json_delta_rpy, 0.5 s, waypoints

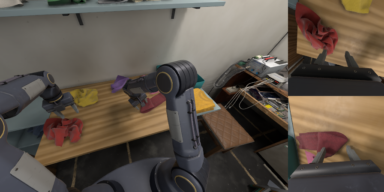R 502 -137 828, 12 -31 -94, -33 88 -33, 68. L 467 277 940, 0 0 -100, 25 -97 0, 60. Base. Camera 49 -21 1422, 65 -19 -73, -28 -96 0

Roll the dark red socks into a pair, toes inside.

{"right": {"position": {"x": -0.1, "y": 0.4, "z": -19.5}, "rotation": {"roll": 0.0, "pitch": 0.1, "yaw": 0.0}}, "base": {"forward": 0.1, "left": -0.1, "turn_left": 0.0}}
